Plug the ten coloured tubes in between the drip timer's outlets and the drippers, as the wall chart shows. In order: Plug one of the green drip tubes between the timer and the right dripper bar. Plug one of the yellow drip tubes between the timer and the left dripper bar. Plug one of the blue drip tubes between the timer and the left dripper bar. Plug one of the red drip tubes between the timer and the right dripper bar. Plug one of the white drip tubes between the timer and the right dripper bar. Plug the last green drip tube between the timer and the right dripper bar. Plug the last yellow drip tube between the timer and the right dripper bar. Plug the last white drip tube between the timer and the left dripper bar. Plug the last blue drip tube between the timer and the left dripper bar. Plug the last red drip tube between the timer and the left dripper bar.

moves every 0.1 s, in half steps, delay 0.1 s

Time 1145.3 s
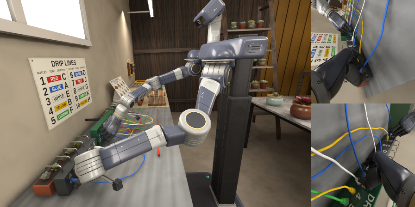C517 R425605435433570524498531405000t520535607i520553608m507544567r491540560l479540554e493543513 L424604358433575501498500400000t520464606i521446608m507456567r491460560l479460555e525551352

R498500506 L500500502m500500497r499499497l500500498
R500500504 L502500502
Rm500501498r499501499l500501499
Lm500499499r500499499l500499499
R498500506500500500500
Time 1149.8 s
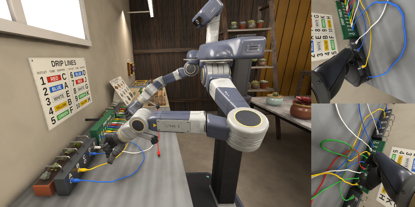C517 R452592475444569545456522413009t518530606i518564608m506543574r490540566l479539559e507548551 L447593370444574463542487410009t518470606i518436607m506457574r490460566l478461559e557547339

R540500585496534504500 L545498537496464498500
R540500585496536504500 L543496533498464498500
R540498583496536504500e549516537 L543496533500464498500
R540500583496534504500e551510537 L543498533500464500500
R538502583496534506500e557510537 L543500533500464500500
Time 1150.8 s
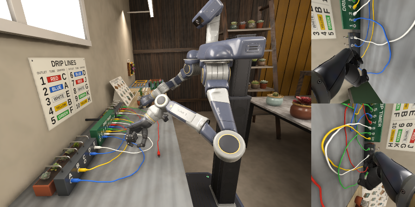C517 R474592522474571565411508455009t518530606i518564608m506543574r490540566l479539559e538555574 L472592388479575437589488456009t518470606i518436607m506457574r490460566l478461559e557572355

R542504589496534504500e581492524 L547506537502466506500
R542506589496532504500e582488522 L549510537502468506500
R542510589496532504500e584484520 L547518535500468508500
R544516589496530504500e586482512 L545524533500470508500
R542526583496526504500e584482504 L539532529500474506500
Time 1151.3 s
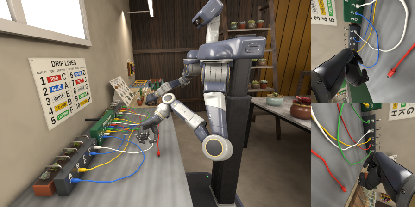C517 R487595549493574567401502488009t518530606i518564608m506543574r490540566l479539559e561553580 L486596399496575434599496489009t518470606i518436607m506457574r490460566l478461559e554581368

R538538575496522504500e576484500 L530542521500478506500
R527544557498514502500e550482501 L520544514500484504500
R517544534e514478506 L510538506
R508534514e494482508 L504526502
Re494492504
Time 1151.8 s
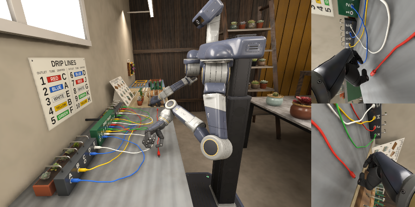C517 R494606565501575566400500501009t518530606i518564608m506543574r490540566l479539559e577547582 L492606404503575434600500504009t518470606i518436607m506457574r490460566l478461559e555584373

hold
hold
hold
hold
hold
R500500496 L500502496
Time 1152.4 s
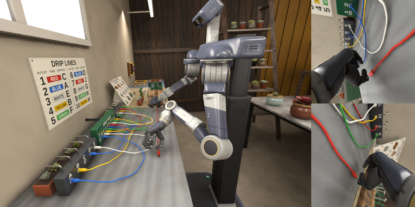C517 R495607565501575566400500501009t518530606i518564608m506543574r490540566l479539559e577546582 L492607404503575434600500504009t518470606i518436607m506457574r490460566l478461559e555584372

hold
hold
hold
B497500500
B489500500
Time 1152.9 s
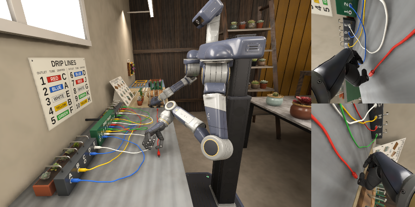C517 R494607564501575566400500501009t518530606i518564608m506543574r490540566l479539559e576546582 L492607404503575434600499504009t518470606i518436607m506457574r490460566l478461559e555584372

B482500500
B485500500
hold
hold
hold
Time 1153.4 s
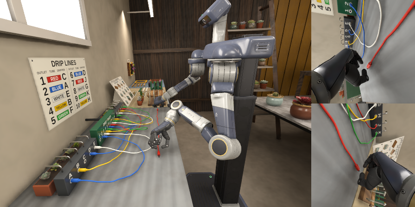C517 R502606564500575566400499501009t518530606i518564608m506543574r490540566l479539559e583546582 L499606404502575434600500504009t518470606i518436607m506457574r490460566l478461559e561584372

hold
hold
hold
hold
hold
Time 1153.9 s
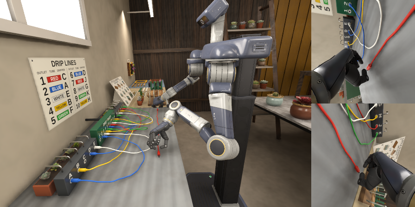C517 R500607564501575566400500501009t518530606i518564608m506543574r490540566l479539559e582546582 L498607404503575434600500504009t518470606i518436607m506457574r490460566l478461559e561584372

hold
hold
hold
hold
hold
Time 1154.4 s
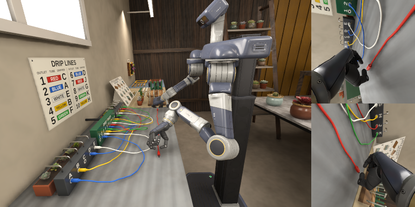C517 R500607564501575566400500501009t518530606i518564608m506543574r490540566l479539559e582546582 L498607404503575434600499504009t518470606i518436607m506457574r490460566l478461559e561584372

hold
R500508500 L504508498
R498516500500502500500 L506518498
R498524498 L504524498
R498526498 L502526498500500502500
R500522500 L502524498
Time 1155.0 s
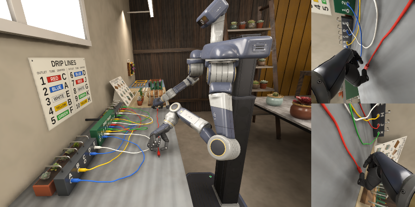C517 R500609564501575566400500502009t518530606i518564608m506543574r490540566l479539559e581549581 L498609403503575434600500504009t518470606i518436607m506457574r490460566l478461559e561583371

R502518498 L502518498
L502510498
R502506498 Lt500500501
Li500501501
Lt501499500i500501500
